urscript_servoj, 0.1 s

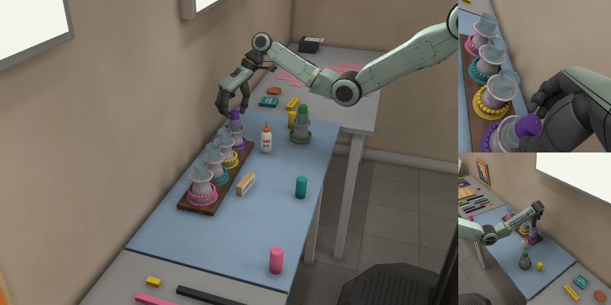R joints 5 42 71 31 -91 -49, 767 50 995, -1 1 -100, 63 78 0, 40, tips 19 26 148, 31 85 150, 8 86 150, -13 51 69. Torso joints 681. Base. Camera 151 1353 1699, 38 -77 -52, -90 -44 -1
servoj([0.0952, 0.7405, 1.2453, 0.5351, -1.5953, -0.8634])
rq_move(165)
set_thumb([0.019, 0.026, 0.148])
set_index([0.031, 0.085, 0.150])
set_middle([0.008, 0.086, 0.150])
set_ring([-0.013, 0.051, 0.069])
set_torso([0.681])
set_base([0.000, 0.000, 0.0000])

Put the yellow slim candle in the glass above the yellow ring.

rq_move(142)
set_thumb([0.019, 0.022, 0.148])
set_index([0.031, 0.091, 0.150])
set_middle([0.008, 0.091, 0.150])
set_ring([-0.013, 0.048, 0.077])
set_base([0.000, 0.000, -0.0002])
